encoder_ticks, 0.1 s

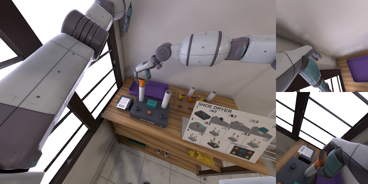R joints 112 45 -109 107 100 -41 -8, 651 -59 283, -2 0 -100, 43 90 -1, 33, tips 21 28 153, 34 81 155, 9 83 154. L joints 106 -5 -36 29 22 -101 13, 924 47 549, -26 22 -94, -96 -4 26, 119, tips 21 14 152, 30 -130 154, 6 -130 154. Torso joints 551. Base. Camera 132 -4 711, 69 -3 -72, -5 -100 0
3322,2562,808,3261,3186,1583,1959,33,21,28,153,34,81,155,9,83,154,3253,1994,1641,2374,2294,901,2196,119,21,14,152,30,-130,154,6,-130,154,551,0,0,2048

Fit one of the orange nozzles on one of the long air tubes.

3313,2561,806,3260,3176,1590,1960,18,23,47,149,32,71,152,8,76,151,3253,1994,1641,2375,2294,900,2197,119,21,13,152,30,-130,154,6,-130,154,551,0,0,2048
